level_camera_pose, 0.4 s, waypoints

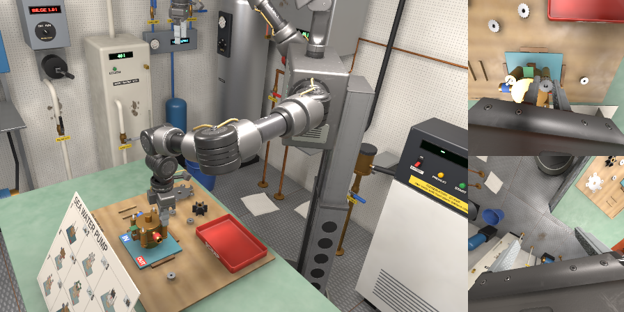R -197 366 1560, 0 100 0, -9 0 -100, 110. L -171 776 901, 0 100 0, 43 0 -90, 25. Base. Camera 909, 3 51 86, 100 -7 0
R451591640500600500491500400110 L457694475500600500543500410025 B500500500

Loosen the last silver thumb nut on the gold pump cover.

L457694475500600500457500410040
